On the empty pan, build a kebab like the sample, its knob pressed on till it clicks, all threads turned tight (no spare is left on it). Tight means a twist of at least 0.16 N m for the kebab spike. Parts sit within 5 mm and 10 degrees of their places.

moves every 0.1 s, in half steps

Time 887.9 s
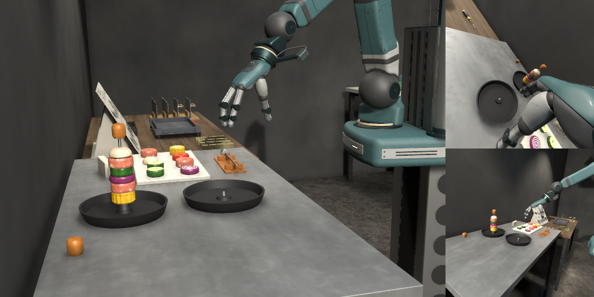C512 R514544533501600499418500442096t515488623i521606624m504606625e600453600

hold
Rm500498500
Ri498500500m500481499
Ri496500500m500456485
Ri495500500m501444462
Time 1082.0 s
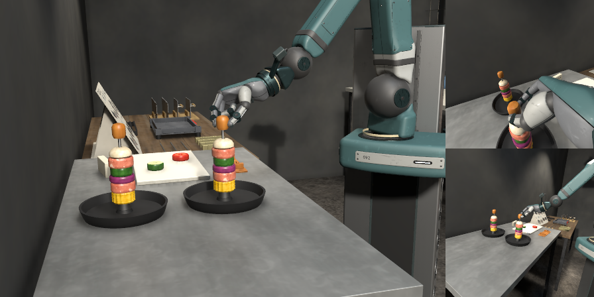C512 R500542515468563429408500540010t517530624i515564625m507545563e603451567

R500498500
R500498500
R500498500
Rt500520493i504480493m500501499
Rt499513496i502487496
R500498500t499512497i502488497
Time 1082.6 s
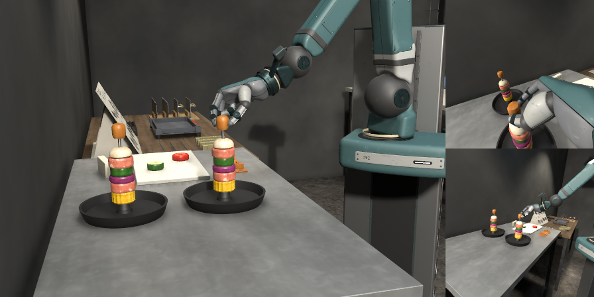C512 R500541515469563429408500540011t516529624i516564625m507545562e603451567

R500488500t500515495i502485495
R500480500t500513496i502486496
R500474500t501514496
R500470500t504517495i503483494
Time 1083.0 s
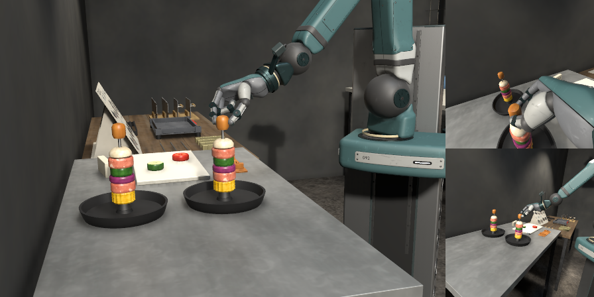C512 R499539515469563429408500540012t511528624i515565625m507546562e605451568

R502478501t506521493i503480493
Rt505520493i503484494
R499508498t501511496i501492497m500499501
R496512501t501505498i500502501m500499502
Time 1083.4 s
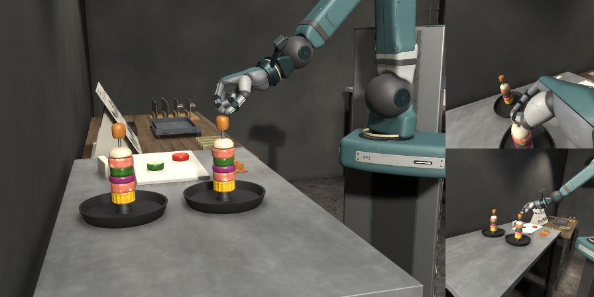C512 R500536515469563429408500540000t516538622i518549620m507545562e607451569

R496516501t500499501i499507503m500499503
Rt499496501i498510503m500499504
R498502499500500500500t499497501i498510504m500499505
Rt499502500i498507504
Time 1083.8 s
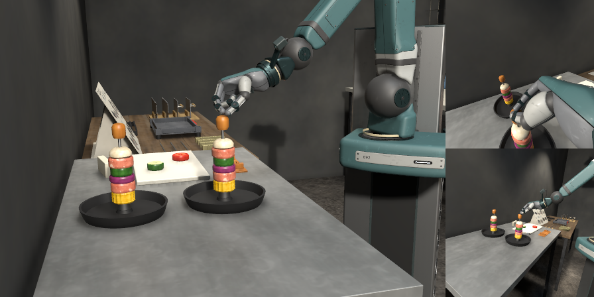C512 R500536515468562428408499540000t516535623i517552621m507544567e607451569

Rt500504499i499503502
Rt500505499i500500501
Rt500505499i500499500
R500506500t500501500i499503501
R500494500t500498501i499505502m500500501
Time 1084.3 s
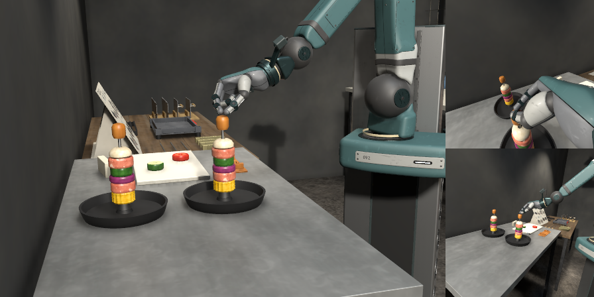C512 R500535515468562428408499540000t516537623i517553623m507543569e607451569

R499476498t500496501i499507502m500500502
R510460483501494498500t499483501i498519502m500499504
R522454459503488497500t500473501i499527501
R529458438504482499500m499500502
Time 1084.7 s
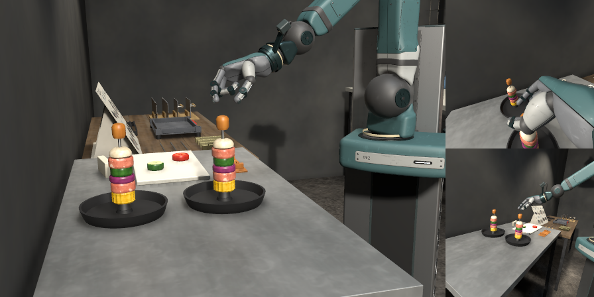C512 R503527509473564428406500534026t515518624i515576625m507543573e612451572

R534464427506478498500t500486500i500513500m499501502
R537470422505478497500
R538472424503478497500
R530478436504482499500
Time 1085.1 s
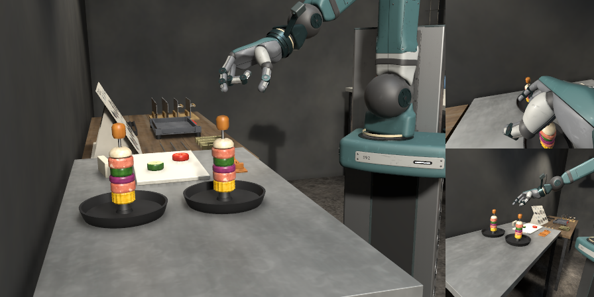C512 R510520493486567427402500519039t515509624i515584625m506544574e613451573

R521484455502488499500
R514492474500492500500
R507498488
hold
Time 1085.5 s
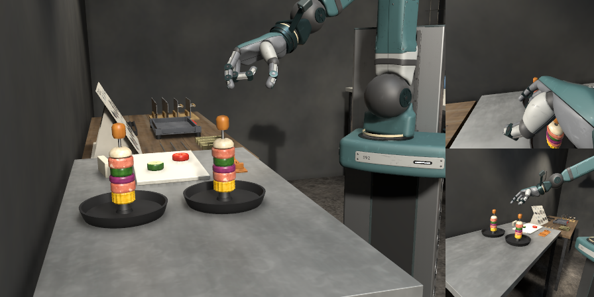C512 R513519489489567427401500514040t515509624i515584625m506544574e613451573

R501500498
hold
hold
hold
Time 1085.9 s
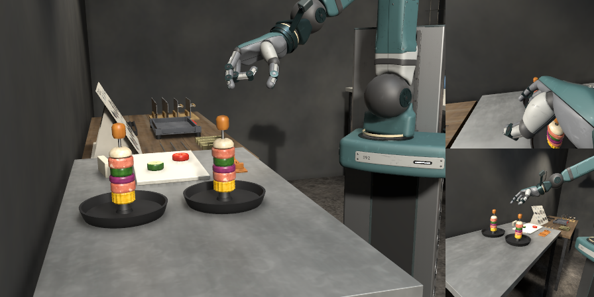C512 R513519488490567427401500514040t515509624i515584625m506544574e613451573

hold
hold
hold
hold
